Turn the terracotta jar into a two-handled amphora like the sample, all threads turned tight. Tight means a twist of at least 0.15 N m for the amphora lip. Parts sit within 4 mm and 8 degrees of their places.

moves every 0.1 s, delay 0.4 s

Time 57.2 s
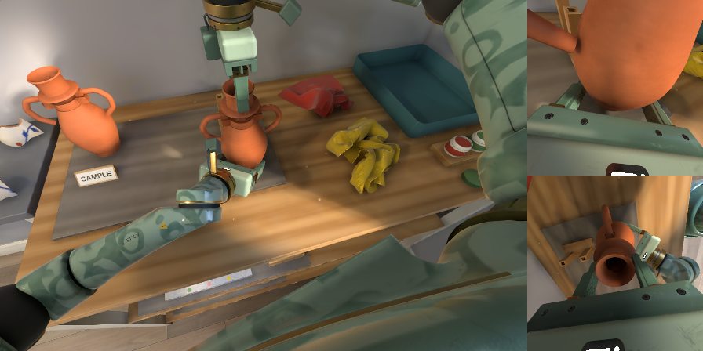C556 R489568339499600500517500402056e561522335 L489615338530547583594500466085e415588249

R500500500500464500500
R500500500500452500500
R500500500500446500500
R500499500500446500500
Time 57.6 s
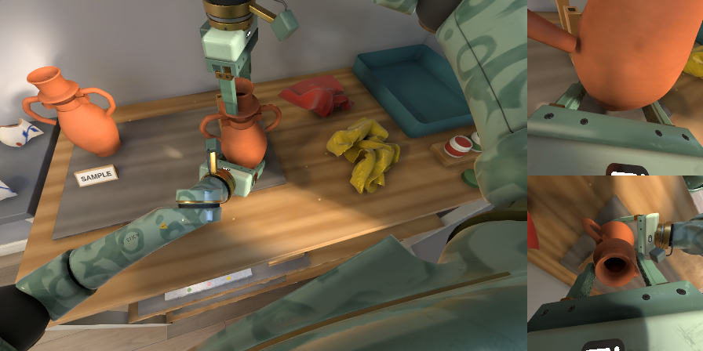C556 R489568339499600500476500403070e560524335 L489615338530547583594500466085e415588249

R500499499500446501500
R500500499501446501500
R501500500501446500500
R500499500501446500500
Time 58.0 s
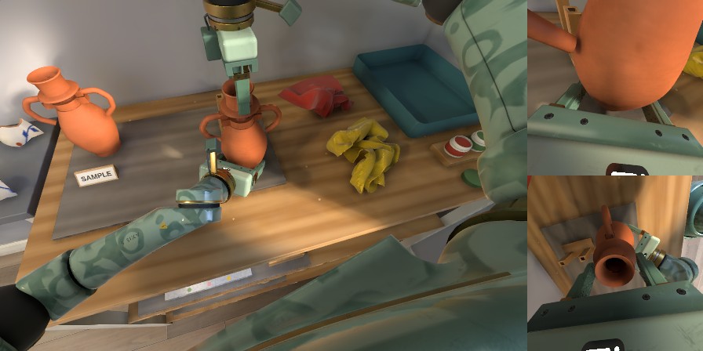C556 R489568339500600500537500407070e561521335 L489615338530547583594500466085e415588249

R500499500500446500500
R500499499500446500500
R500500500500446500500
R500500500500446500500
